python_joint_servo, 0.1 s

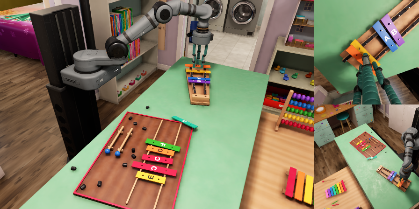R joints -30 -15 49 53 -28 93 -4, 536 413 80, 1 0 -100, 36 -93 0, 37. Torso joints 700. Base. Camera 876 -808 665, -36 73 -58, 89 46 2
arm.servo_j([-0.517, -0.262, 0.850, 0.932, -0.483, 1.616, -0.069])
arm.gripper.move(0.037)
torso.move(0.700)
base.move(0.000, 0.000, 0.000)

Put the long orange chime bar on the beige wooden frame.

arm.servo_j([-0.509, -0.267, 0.839, 0.950, -0.476, 1.604, -0.068])
arm.gripper.move(0.028)
base.move(0.000, 0.021, 0.000)
